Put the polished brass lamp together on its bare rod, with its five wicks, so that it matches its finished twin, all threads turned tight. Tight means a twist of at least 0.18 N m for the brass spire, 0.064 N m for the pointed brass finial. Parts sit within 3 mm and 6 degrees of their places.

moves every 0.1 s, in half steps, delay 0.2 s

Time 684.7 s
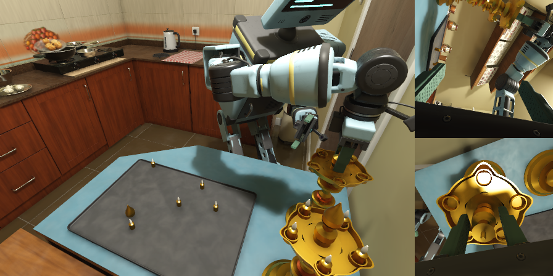C535 R578586344500600500463500407044e515548385 L590615421444479420524403508110e634643539

R500500500499390498500
R500500500498390499500e498496501
R500500500498390499500
R500500500499390498500
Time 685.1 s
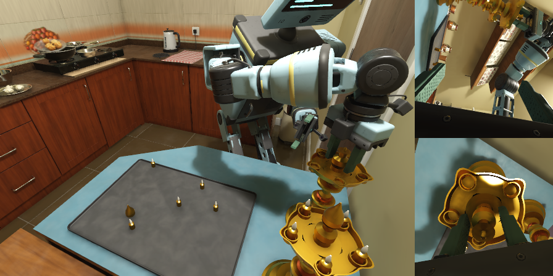C535 R578586344500600501543501410044e516549385 L590615421444479420524403508110e634643539

R500502500500390500500
R499500498498390501500
R500500500498390499500
R500500500499392498500
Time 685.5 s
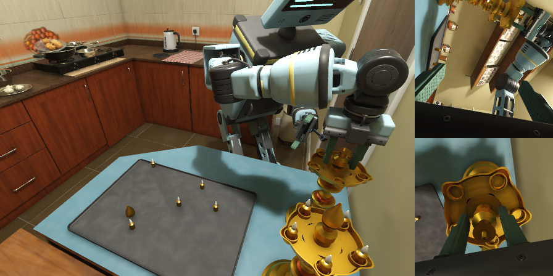C535 R578586343500600500598500480044e516549385 L590615421444479420524403508110e634643539

R500500500500390500500
R500500500500390500500
R500500500500416500500
R500500500500458500500
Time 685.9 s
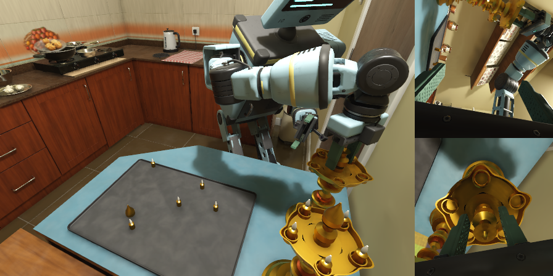C535 R578586343500600501582500557044e516550385 L590615421444479420524403508110e634643539

hold
hold
R500500500500500500460
R500500500500500500460
